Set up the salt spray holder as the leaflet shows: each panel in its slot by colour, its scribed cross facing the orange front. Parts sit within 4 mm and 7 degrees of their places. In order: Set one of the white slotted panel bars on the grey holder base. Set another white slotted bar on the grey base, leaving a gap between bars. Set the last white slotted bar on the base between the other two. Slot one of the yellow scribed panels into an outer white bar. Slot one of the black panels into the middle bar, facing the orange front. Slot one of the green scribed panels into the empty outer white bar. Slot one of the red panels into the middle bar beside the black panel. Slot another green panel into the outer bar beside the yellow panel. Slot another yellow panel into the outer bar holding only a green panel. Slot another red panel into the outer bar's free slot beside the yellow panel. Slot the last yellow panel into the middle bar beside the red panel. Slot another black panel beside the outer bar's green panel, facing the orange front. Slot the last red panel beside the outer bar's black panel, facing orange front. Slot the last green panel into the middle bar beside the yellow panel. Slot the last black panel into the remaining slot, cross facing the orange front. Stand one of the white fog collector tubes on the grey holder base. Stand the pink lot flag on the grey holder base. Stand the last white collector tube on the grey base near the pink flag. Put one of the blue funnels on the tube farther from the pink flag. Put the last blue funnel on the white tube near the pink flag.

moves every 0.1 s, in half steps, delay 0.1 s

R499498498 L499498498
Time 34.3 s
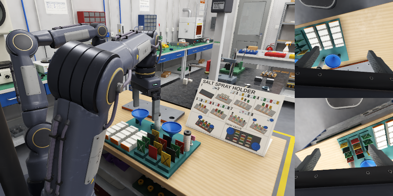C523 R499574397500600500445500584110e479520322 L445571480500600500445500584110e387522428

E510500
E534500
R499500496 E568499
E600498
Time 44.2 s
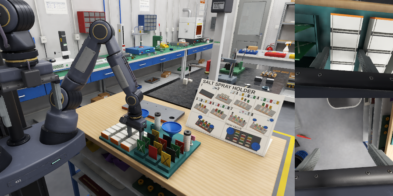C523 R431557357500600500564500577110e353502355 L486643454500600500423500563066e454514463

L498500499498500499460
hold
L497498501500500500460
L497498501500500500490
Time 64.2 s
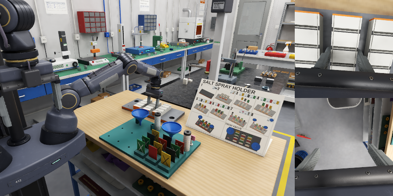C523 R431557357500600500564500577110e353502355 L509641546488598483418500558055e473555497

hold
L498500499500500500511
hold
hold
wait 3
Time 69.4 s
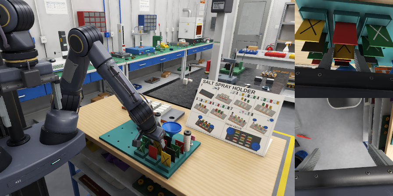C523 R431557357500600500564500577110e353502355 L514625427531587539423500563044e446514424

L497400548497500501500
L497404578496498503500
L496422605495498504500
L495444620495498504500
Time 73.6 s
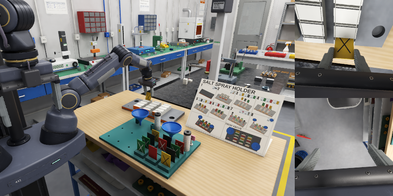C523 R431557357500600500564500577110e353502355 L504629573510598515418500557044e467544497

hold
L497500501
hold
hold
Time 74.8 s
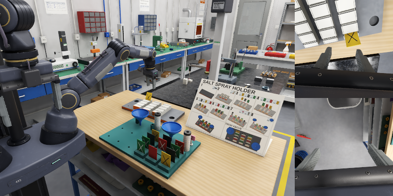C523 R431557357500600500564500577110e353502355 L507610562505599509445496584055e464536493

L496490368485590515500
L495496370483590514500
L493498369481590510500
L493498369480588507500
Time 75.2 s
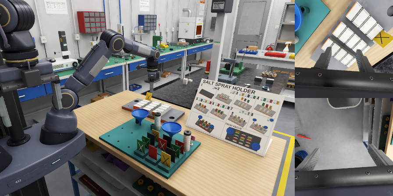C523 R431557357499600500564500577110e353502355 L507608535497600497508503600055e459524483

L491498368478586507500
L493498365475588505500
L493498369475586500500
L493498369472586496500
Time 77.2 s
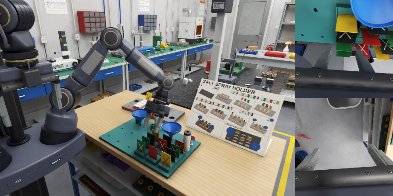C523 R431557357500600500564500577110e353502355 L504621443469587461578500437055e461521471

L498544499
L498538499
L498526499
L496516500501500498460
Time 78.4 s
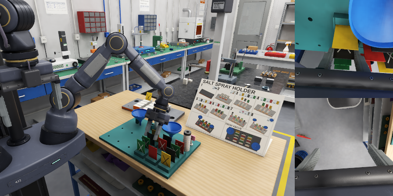C523 R431557357499600500564500577110e353502355 L504631443468587461578500437044e466526471

L498432504501498498500
L500414513504492502500
L503400536512476507500
L508398561521460511500
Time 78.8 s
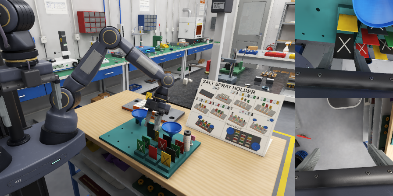C523 R431557357499600500564500577110e353502355 L505613446470588462582504443044e457518472

L513414589529444513500
L514440610534430516500
L515464619534422516500
L517482620535420514500
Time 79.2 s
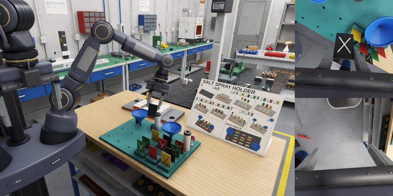C523 R431557357500600500564500577110e353502355 L508600464476592469597520483044e451514473

L519494621535418512500
L517498620532416508500
L516500622531414505500
L517500625529414504500
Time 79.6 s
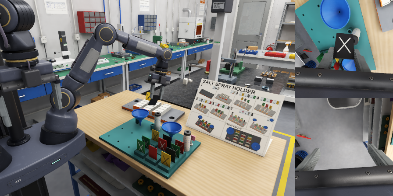C523 R431557357500600500564500577110e353502355 L512599490484596479585524546044e453516474

L519500621526414503500
L518500619525414500500
L518498623524412497500
L517498620522414493500
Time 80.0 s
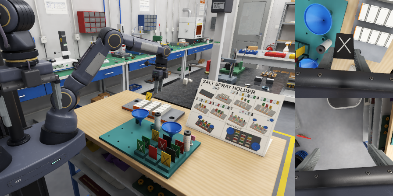C523 R431557357500600500564500577110e353502355 L517599519492599492532510594044e460523478

L516498622519412490500
L518500623517412489500
L517506620516412488500
L515518615515412485500
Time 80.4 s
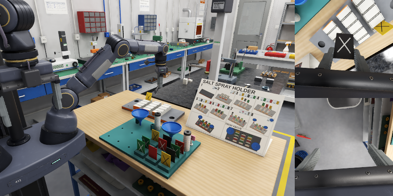C523 R431557357500600500564500577110e353502355 L521600542500600501477499597044e465530484

L509536605512416482500
L504554590510424481500
L495574561507440483500
L490580527504460488500
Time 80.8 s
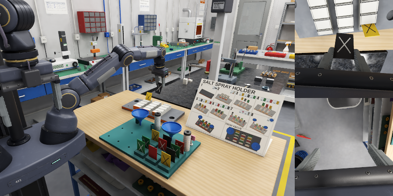C523 R431557357500600500564500577110e353502355 L523609563508599512427498568044e469543494

L486572504501478494500
L489550494501492498500
L493526492
L496508495
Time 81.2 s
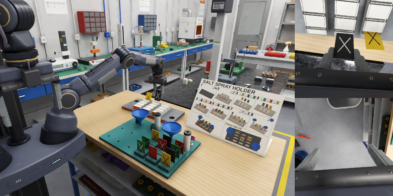C523 R431557357500600500564500577110e353502355 L521622564510598514418500557044e470545494

hold
hold
L496504498501500498500
L497510496502500496500e506500489
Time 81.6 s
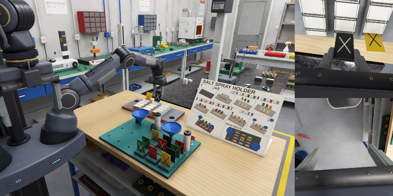C523 R431557357500600500564500577110e353502355 L521623564510598515418500557044e471545493

L495516493
L493518492
L492522493
L494518494
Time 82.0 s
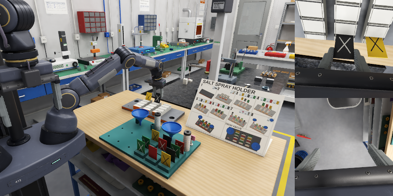C523 R431557357500600500564500577110e353502355 L520627562511598515418501557044e472545492

L496510495
L496502498
hold
hold
L497500501500500500511
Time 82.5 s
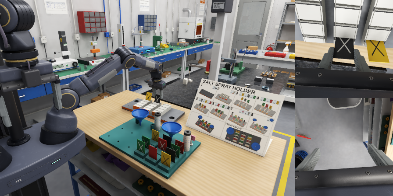C523 R431557357499600500564500577110e353502355 L520629562511598515418501557044e472545491

hold
hold
hold
hold
L496496498
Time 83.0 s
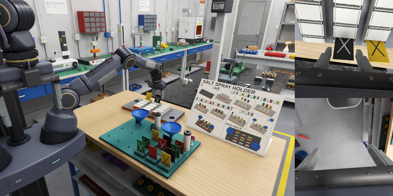C523 R431557357499600500564500577110e353502355 L520629562511598515418500557055e472545492

L501482503
L506460510
L512436499503500499500
L513422471504500497500
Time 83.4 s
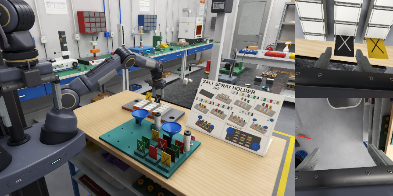C523 R431557357499600500564500577110e353502355 L521626563511598515418500558055e471545492

L517426430505502496500
L515448397506502494500
L513470375507502495500
L508484370507502495500
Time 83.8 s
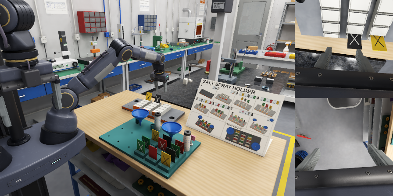C523 R431557357499600500564500577110e353502355 L525611547515597519419501558055e467528477

L507490365507502495500
L504494370506502497500
L505498369505502496500
L506498367506502494500
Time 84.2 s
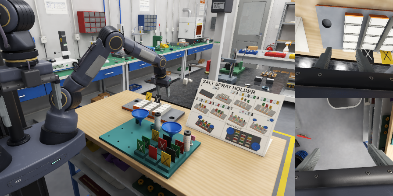C523 R431557357499600500564500577110e353502355 L526610519518595524420500560055e459517462

L507498365507502495500
L505496369507502495500e480484423
L506498367506502497500
L506496367506502494500
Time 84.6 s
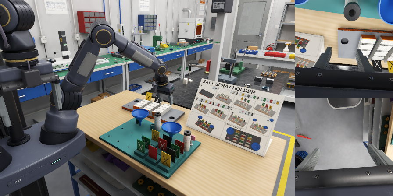C523 R431556357499600500564500577110e353502355 L528610495522593528420501561055e454513450

L505498369506502494500
L505498369507502495500
L506500371506502497500
L506502371506502497500
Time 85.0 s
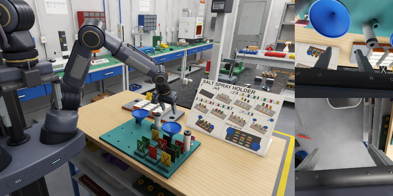C523 R431557357499600500564500577110e353502355 L530610464527591533421501562055e449514428

L506506376507502495500
L504510382507502495500
L503518388505502496500
L503530397505502496500
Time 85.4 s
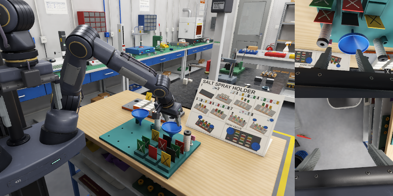C523 R431557357500600500564500577110e353502355 L531611441530588537422500563055e447519415

L502536424
L500540454501500498500
L500532479
hold
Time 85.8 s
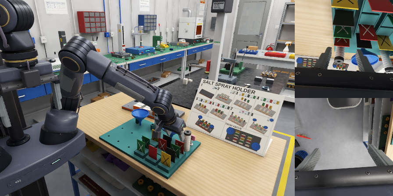C523 R431557357500600500564500577110e353502355 L532619424531587539422500563055e447528402

hold
hold
hold
L500518500
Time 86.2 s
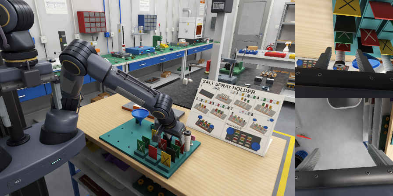C523 R431557357500600500564500577110e353502355 L532620423532587539422500563055e447528402

L500536500
L499544502
L499538502
L497528501
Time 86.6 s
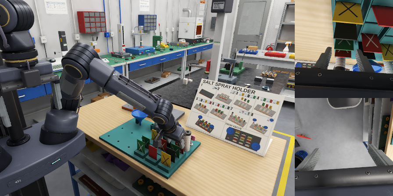C523 R431557357500600500564500577110e353502355 L532628423532587539422500563055e450532400

L497516501500500500460
L497506501500500500460
L499500502500500500460
hold
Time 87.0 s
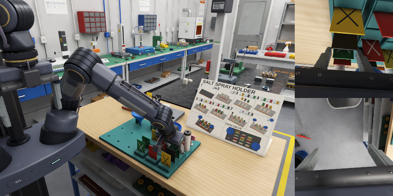C523 R431557357500600500564500577110e353502355 L532631423531587539422500563055e451534399

L497498501500500500460
L497498501500500500490
L497494501500500500490
L499478502500500500490
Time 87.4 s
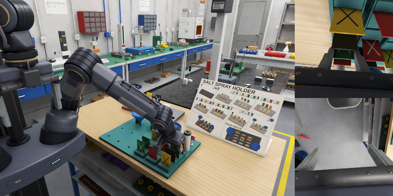C523 R431557357500600500564500577110e353502355 L532631423531587539422500563044e451534399

L499456502
L499432506
L498414517
L500404543497500501500
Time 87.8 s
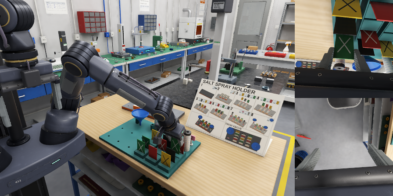C523 R431557357500600500564500577110e353502355 L533621424531587539422500563044e448529402

L504402573496500503500
L505422600494498503500
L506444615493498505500
L505462625493498505500
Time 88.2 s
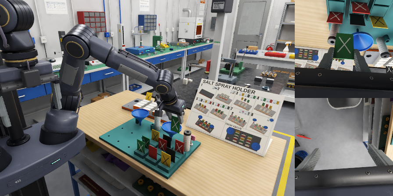C523 R431557357500600500564500577110e353502355 L534602444529589535422501563044e446516420

L508476629494498506500
L506488628493498505500
L508494629493498505500
L507496631493498505500
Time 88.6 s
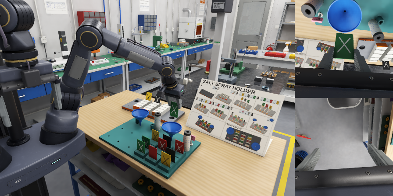C523 R431557357500600500564500577110e353502355 L535599467525592531421501562044e450513433

L507498631493498505500
L506498633494498503500
L505498630494498503500
L505496630493498505500
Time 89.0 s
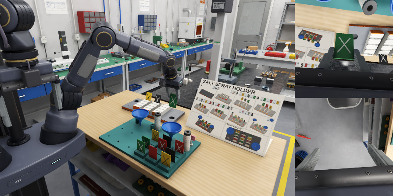C523 R431557357500600500564500577110e353502355 L538599498520594526420501560044e459516452

L505498630493498505500
L506500633493498505500
L505504625493498505500
L503510622493498505500
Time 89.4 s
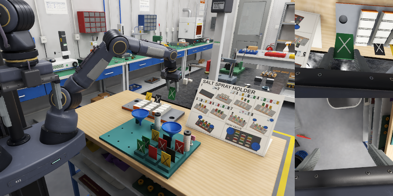C523 R431557357500600500564500577110e353502355 L539600525515597520419500559044e469527467

L499520615494498503500
L496534609494496503500
L493550594495498504500
L487568566496498503500
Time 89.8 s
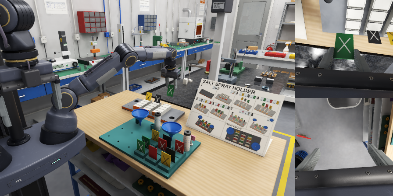C523 R431557357500600500564500577110e353502355 L539607548511598516418500558044e475545486

L484576539497498501500
L485568515
L488552498500500500500
L492524493
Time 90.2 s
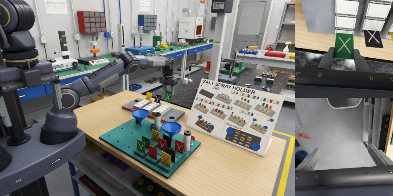C523 R431557357500600500564500577110e353502355 L537622553510598514418500557044e476551489

L495506497
hold
hold
L496504498
L496510495
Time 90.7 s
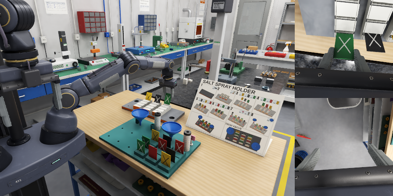C523 R431557357500600500564500577110e353502355 L537623553510598514418500557044e477551489

L495516493
L493518492
L491520491e508504486
L493518492e507504488
